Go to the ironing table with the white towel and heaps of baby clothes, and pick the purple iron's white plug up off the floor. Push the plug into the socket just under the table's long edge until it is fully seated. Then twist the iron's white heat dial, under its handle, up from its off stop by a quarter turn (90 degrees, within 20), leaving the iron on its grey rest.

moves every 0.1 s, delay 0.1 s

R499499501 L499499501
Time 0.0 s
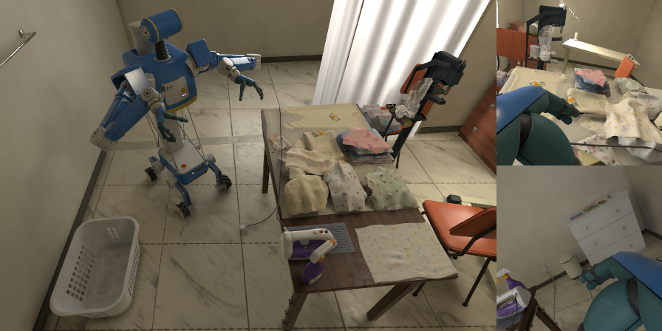C547 R427700491589537473467510406096t515488623i521606624m504606625e328726505 L507710569519558421404496474096t515512623i521394624m504394625e511709669

B501500498
B503500491
B507500482
B510500473
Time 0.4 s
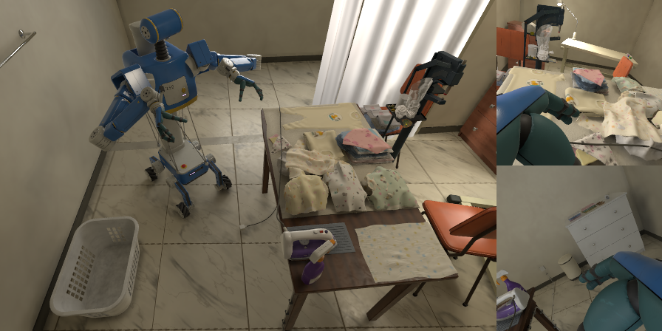C547 R424700489588537470464510407096t515488623i521606624m504606625e326726505 L506710565516558420403495477096t515512623i521394624m504394625e513709664

L500499499 B514501465
B517501456
B520500448
B522500441
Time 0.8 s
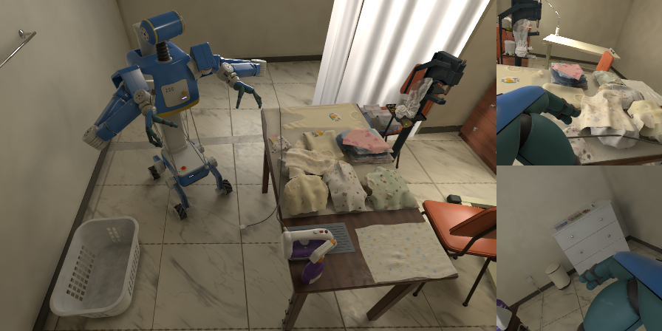C547 R413700481585537461455510411096t515488623i521606624m504606625e319726507 L503710548508558419401495487096t515512623i521394624m504394625e518709649

B524500435
B527500429
B528499426
B530499422
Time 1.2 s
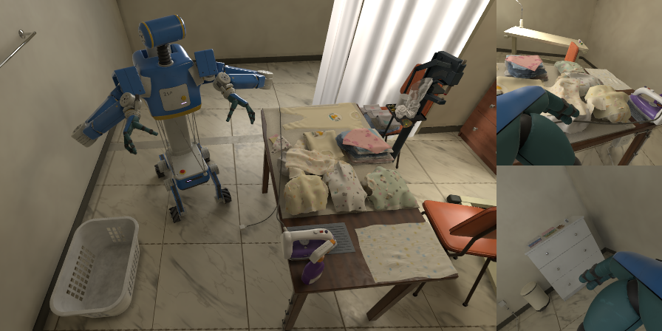C547 R387700467574537443436510424096t515488623i521606624m504606625e298726514 L489710512490558420401495509096t515512623i521394624m504394625e527709604

B531499419
B531500417
B531500415
R499498501 B531499416
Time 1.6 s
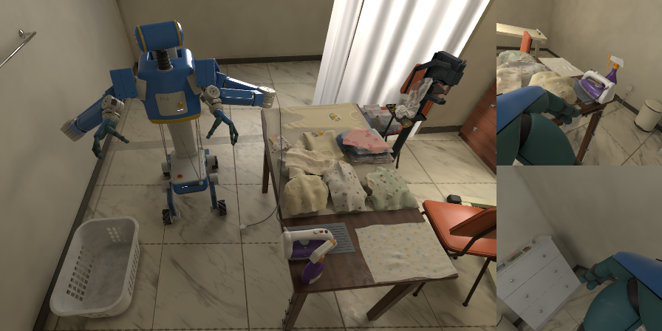C547 R359700460560537429422510439096t515488623i521606624m504606625e285726523 L469710482473559424405495530096t515512623i521394624m504394625e526709570

B532499416
B531499420
B529500422
B527500428
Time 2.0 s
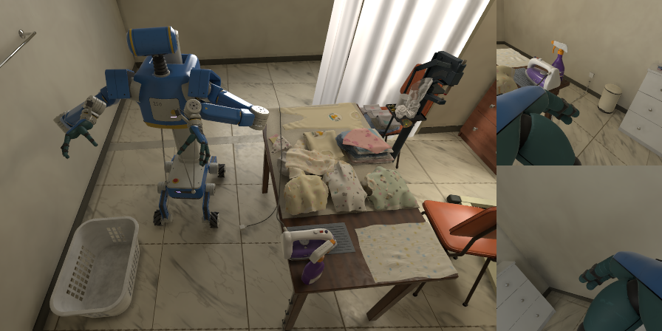C547 R327700459542537417409510459096t515488623i521606624m504606625e270726538 L439710454456559432415495552096t515512623i521394624m504394625e515709525

B526500432
B523500439
B520500446
B518500453
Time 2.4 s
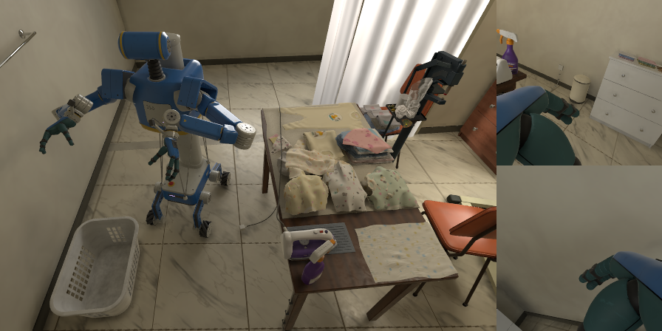C547 R301700464525537410403511477096t515488623i521606624m504606625e261726553 L410710438443559442426495567096t515512623i521394624m504394625e498709492

B515500461
B511500469
B508500478
B505500487
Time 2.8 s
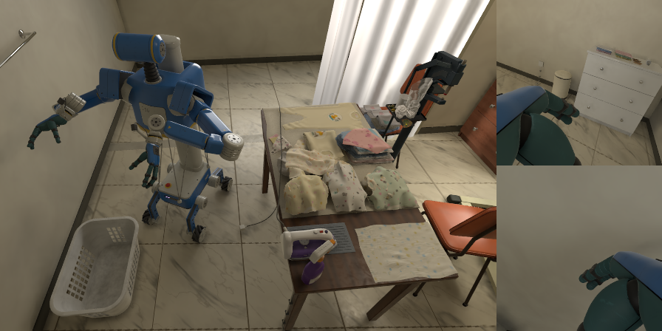C547 R287700469515537408401511488096t515488623i521606624m504606625e256726563 L393710431437559449434496575096t515512623i521394624m504394625e485709473

hold
hold
hold
hold
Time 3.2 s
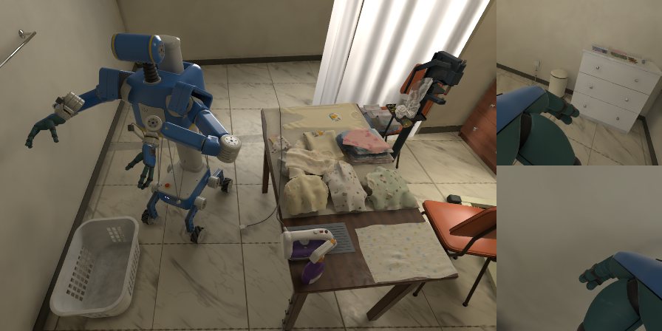C547 R286700470514537408401510490096t515488623i521606624m504606625e256726565 L391710430437558449435496576096t515512623i521394624m504394625e482709470

hold
L503510496501499499500
L506522492503498498500t500499500
L508531489504497497500t500494501i500504501m500502500
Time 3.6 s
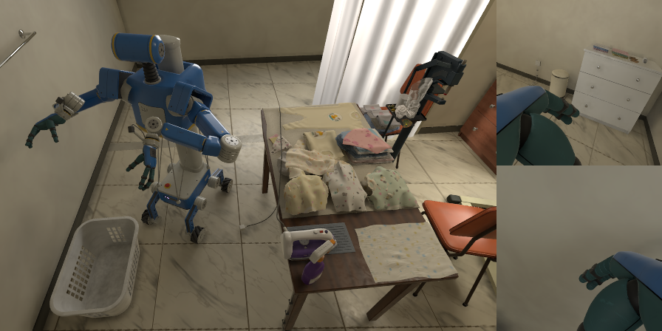C547 R286700470514537408401510490096t515488623i521606624m504606625e256726565 L392715429438560450434495575096t515512623i521394624m504394625e483711471

L509536487504496496500t500497501i500503501m500503500
L510542486504495495500e503512505
L512547486505495494500t500500501i500501500m500503500e504512506
L515550487505496494500e504513508
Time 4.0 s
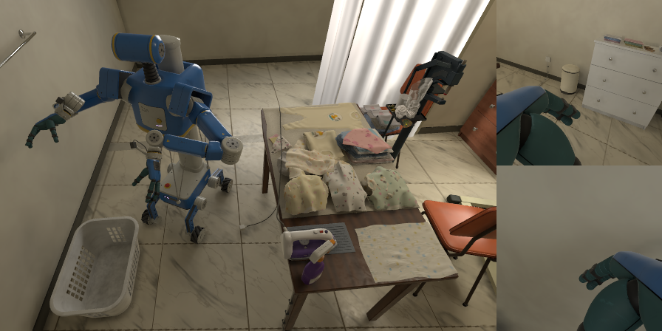C547 R286700469514537408401510490096t515488623i521606624m504606625e256726565 L396732423446567450429495571096t515509624i521398625m504397625e484716473

L516551489505496494500t500498500i500502500m500501500e504515508
L517552492505496493500t500493501i500504501m500502500e504516508
L518552494505496493500t500497500i500503500m500503500e503515508
L519551497505497492500t500491501i500507501m500504500e503513508
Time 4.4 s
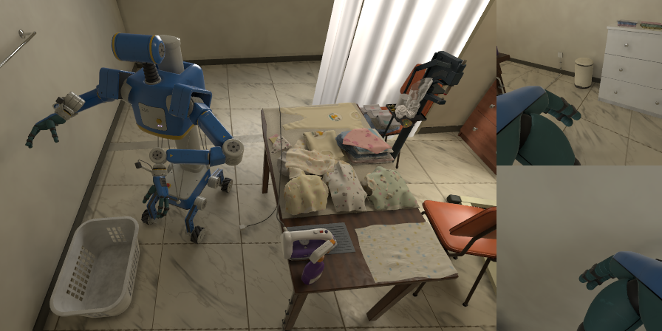C547 R286700469514537408401510490096t515488623i521606624m504606625e256726565 L402751419454575452426497567089t515504625i521401626m504399625e486721476

L520550500504498492500t500500499i500501499m500503500e504513509
L521550504504498492500t500493501i500503501m500503501e504514510
L521549506504499492500t500503499i500498499m500501500e504513510
L522549508505499492500t500502500i500500499m500502500e504512510
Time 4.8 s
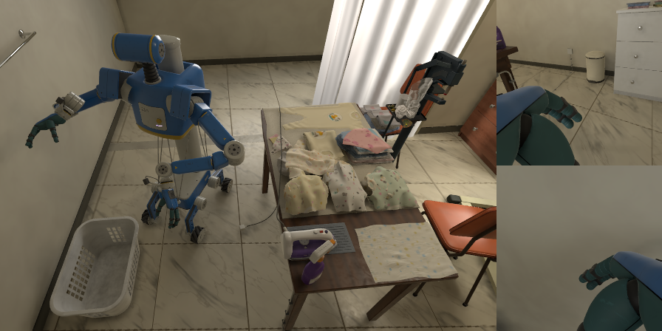C547 R286700469514537408401510490096t515488623i521606624m504606625e256726565 L411773419464582456424501564081t515499625i521405626m504403626e488726480

L523548510505500492500i500499499m500499499e504511510
L524548513504500492500t500494501i500503501m500502500e505511511
L525548516504501491500t500498500i500502500m500503500e504512511
L525546518504501491500t500491501i500508501m500504500e503511511
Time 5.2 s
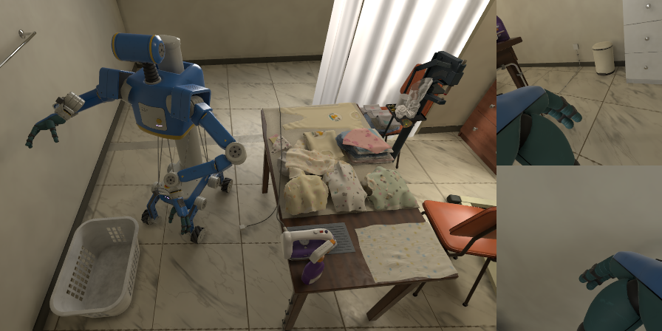C547 R286700469514537408401510490096t515488623i521606624m504606625e256726565 L420793423474588461424506565080t515499625i521405626m504404625e489731484

L525545520505501491500t500500499i500502500m500503500e503511511
L525543522505502492500t500491500i500506500m500504500e504510512
L526542524505503492500t500502499i500499499m500502500e504510512
L527541526505503491500t500494500i500505500m500504500e504509512
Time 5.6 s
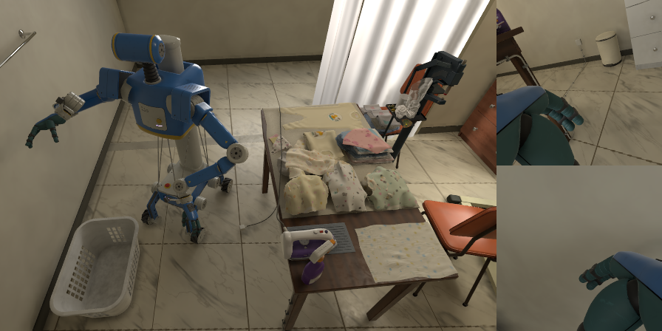C547 R286700469514537408401510490096t515488623i521606624m504606625e256726565 L431812432484593468427511567069t516494625i521411626m504408625e491735489

L527540529505503491500t500503499i500499500m500501500e503509512
L527539531505504492500
L526536532505505492500t500503500m500501500
L527535534505505492500
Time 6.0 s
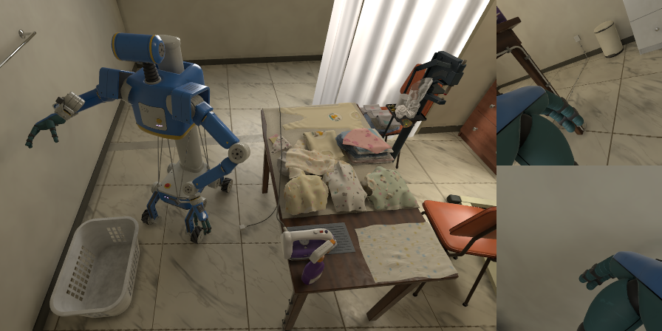C547 R286700469514537408401510490096t515488623i521606624m504606625e256726565 L442829443494597475432514572070t515495624i521411626m504410625e493739494

L527534535506505492500t500498500m499500500e503508512
L527532537506505493500t500493500i500503500m500501500e503506511
L526530538506506493500t500498500i500502500m500502500
L527528541506506493500t500494500i500505500m500504500
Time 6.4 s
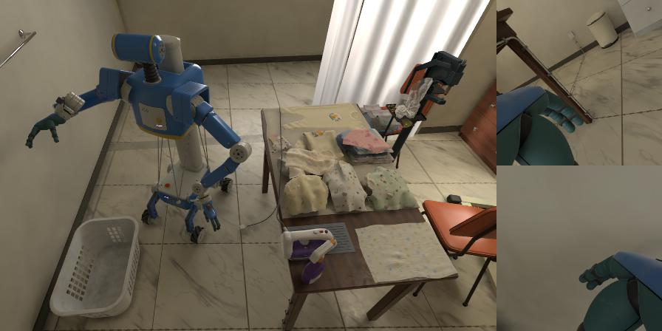C547 R286700469514537408401510490096t515488623i521606624m504606625e256726565 L454843458503598483439516578065t515492625i521412626m504411625e494742500

L526527542506507493500t500501500i500499500m500501500
L526525543507507493500t500502500i500499500e503505513
L526523543507507493500i500499500e503504512
L526521544507507494500e503504513
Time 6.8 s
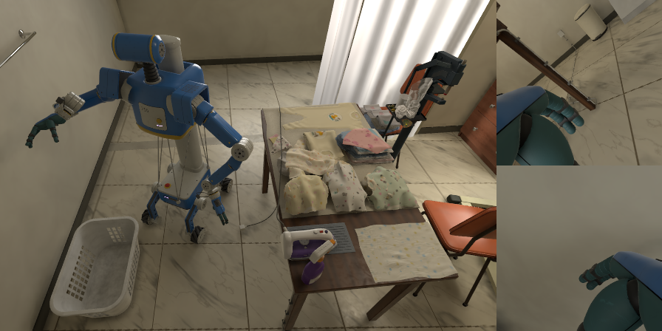C547 R286700470514537408401510490096t515488623i521606624m504606625e256726565 L465855475512599491449514585064t515492625i521413626m504413625e496744506

L526519546507508494500e504504515
L526517547508508494500e504504515
L525516548508508495500e503504515
L522514545508507496500e502504514
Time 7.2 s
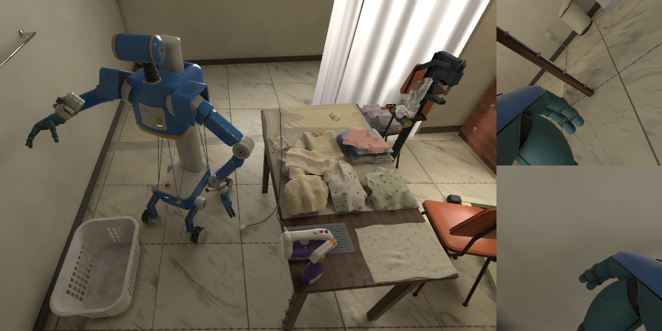C547 R286700470514537408401510490096t515488623i521606624m504606625e256726565 L476863494520598500459509591065t515493625i521413626m504413625e498746512

L521512540507507496500e501504513
L517510532505506496500e501504511
L514507527504505497500e500504509
L509505519503503498500
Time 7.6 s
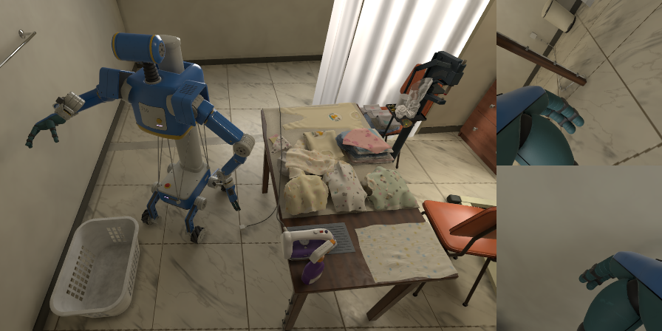C547 R286700470514537408401510490096t515488623i521606624m504606625e256726565 L485868511526596506469502595065t515493625i521413626m504413625e498748518

L507503514502502498500
L503501507501501499500
hold
hold
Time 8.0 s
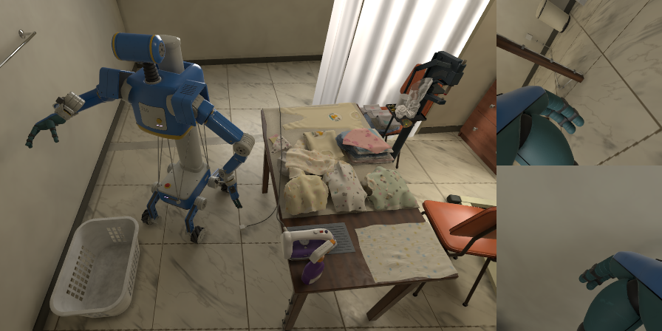C547 R286700470514537408401510490096t515488623i521606624m504606625e256726565 L487870514527596508471501596065t515493625i521413626m504413625e498749520

hold
hold
hold
L500498500
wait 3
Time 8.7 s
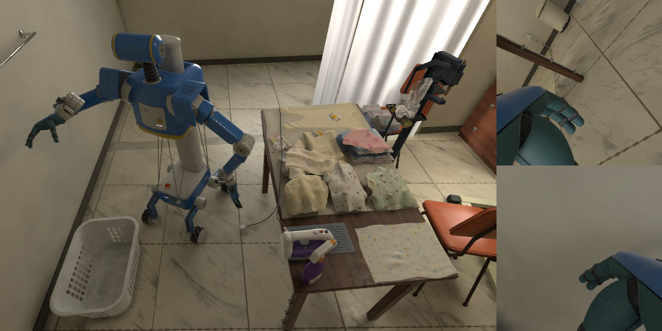C547 R286700469514537408401510490096t515488623i521606624m504606625e256726565 L487869514527596508471501596065t515493625i521413626m504413625e498748519

R500500501 L500500500
R500503501e500505500 L500503500e500504499
R500508501e500510499 L500509500e500510499
R500513501e500515499 L500514501e501515499
R500518501e500519500 L500518501e501519500
